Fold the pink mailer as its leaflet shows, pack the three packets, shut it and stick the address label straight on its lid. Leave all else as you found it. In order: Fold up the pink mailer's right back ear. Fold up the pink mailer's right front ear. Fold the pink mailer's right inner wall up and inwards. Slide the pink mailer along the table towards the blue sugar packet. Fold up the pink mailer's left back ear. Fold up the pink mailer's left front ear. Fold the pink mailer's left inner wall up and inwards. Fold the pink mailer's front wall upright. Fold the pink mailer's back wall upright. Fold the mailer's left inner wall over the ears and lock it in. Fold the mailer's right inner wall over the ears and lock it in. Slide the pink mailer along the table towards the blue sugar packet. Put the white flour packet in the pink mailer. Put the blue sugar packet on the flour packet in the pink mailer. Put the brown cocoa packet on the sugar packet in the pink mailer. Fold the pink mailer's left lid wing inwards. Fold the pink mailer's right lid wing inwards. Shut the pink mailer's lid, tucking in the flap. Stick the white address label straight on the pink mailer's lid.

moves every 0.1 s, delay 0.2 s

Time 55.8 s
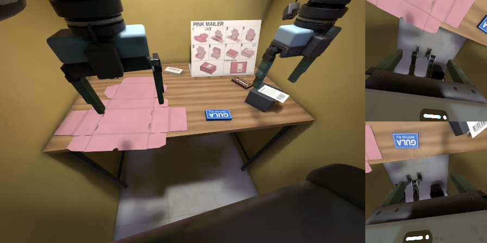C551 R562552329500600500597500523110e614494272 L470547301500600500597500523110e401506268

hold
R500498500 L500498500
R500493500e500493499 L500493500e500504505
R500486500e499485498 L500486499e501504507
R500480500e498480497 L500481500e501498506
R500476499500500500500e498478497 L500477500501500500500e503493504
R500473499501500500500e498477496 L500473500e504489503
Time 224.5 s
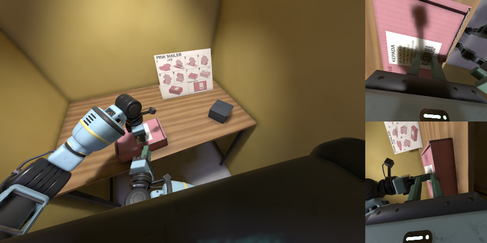C551 R458623315491529595513595472024e539624266 L448634337500600500541500409026e402589275

L480479494504500502519
L469481491506500503500e471492486
L462483490507500503512e466491480
L460483489508500503500e466492477
L463484489507500503500
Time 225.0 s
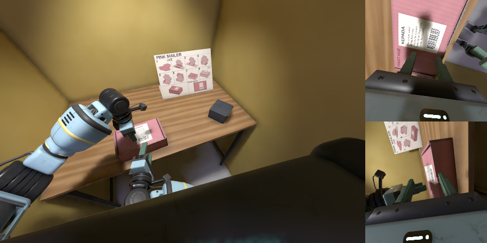C551 R458623315491529595513595472060e539624266 L437624334496600507541508409054e394586272

L477491493504500502500
L492497498
hold
hold
hold
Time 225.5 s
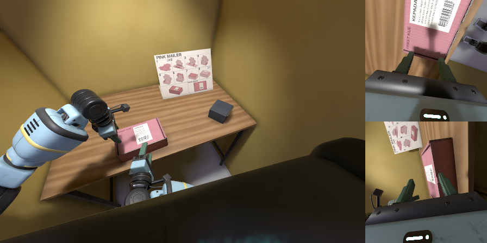C551 R458623315491529595513595472060e539624266 L424618330493599516540517410059e381583263

hold
hold
hold
hold
hold
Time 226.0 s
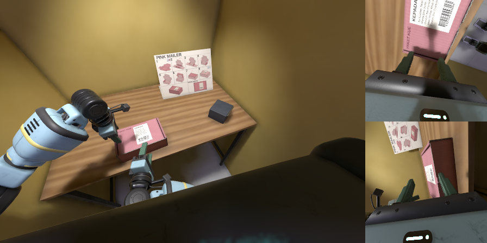C551 R458623315491529595513595472060e539624266 L424618330493599515540517410059e381583263

hold
hold
hold
hold
hold
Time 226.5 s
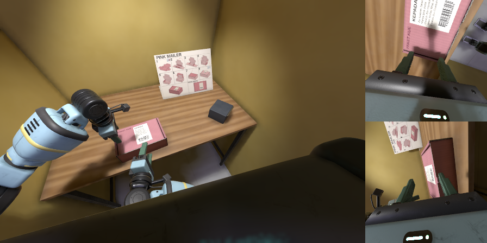C551 R458623315491529595513595472060e539624266 L424618330493599515540517410059e381583263

done
